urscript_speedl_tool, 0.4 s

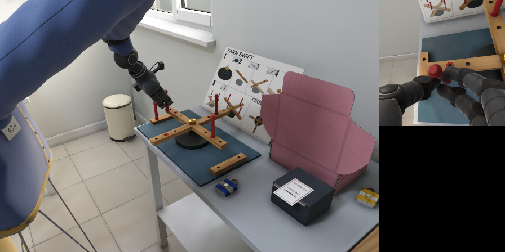R -121 471 1013, 35 82 46, 48 27 -83, 0, tips 0 -14 176, 15 13 178, -15 3 175. Base. Camera 617, -2 50 86, 100 4 0

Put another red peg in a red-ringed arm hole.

speedl(in_tool([0.015, 0.002, 0.011, 0.00, 0.00, 0.00]), a=5)
rq_move(254)
set_thumb([0.000, 0.000, 0.000])
set_index([0.000, 0.000, 0.000])
set_middle([0.000, 0.000, 0.000])
set_base([0.000, 0.000, 0.000])
